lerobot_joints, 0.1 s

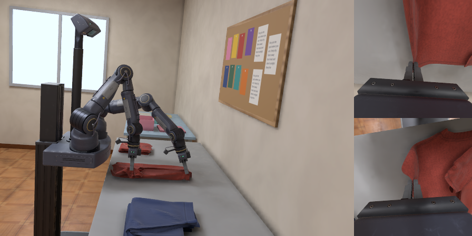R joints -54 58 -47 130 59 21 -37, 320 -129 70, 0 -3 -100, 0 100 -3, 4. L joints -20 82 17 52 124 -47 -127, 636 -114 63, 33 -8 -94, 8 100 -6, 2. Torso joints 584. Base. Camera 371 -1739 642, 11 98 -16, 99 -9 10
{"right_j1.pos": -53.8, "right_j2.pos": 57.9, "right_j3.pos": -46.8, "right_j4.pos": 130.4, "right_j5.pos": 58.8, "right_j6.pos": 21.1, "right_j7.pos": -37.2, "right_grip.pos": 3, "left_j1.pos": -20.0, "left_j2.pos": 81.9, "left_j3.pos": 17.0, "left_j4.pos": 52.2, "left_j5.pos": 123.6, "left_j6.pos": -46.6, "left_j7.pos": -126.6, "left_grip.pos": 2, "t1.pos": 584.0, "forward.pos": 0.0, "left.pos": 0.0, "turn_left.pos": 0.0}

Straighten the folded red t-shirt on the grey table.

{"right_j1.pos": -62.7, "right_j2.pos": 60.3, "right_j3.pos": -51.4, "right_j4.pos": 129.5, "right_j5.pos": 55.7, "right_j6.pos": 26.4, "right_j7.pos": -28.7, "right_grip.pos": 6, "left_j1.pos": -18.2, "left_j2.pos": 78.4, "left_j3.pos": 16.3, "left_j4.pos": 56.5, "left_j5.pos": 126.0, "left_j6.pos": -43.2, "left_j7.pos": -127.7, "left_grip.pos": 0, "t1.pos": 584.1, "forward.pos": 0.0, "left.pos": 0.0, "turn_left.pos": 0.0}
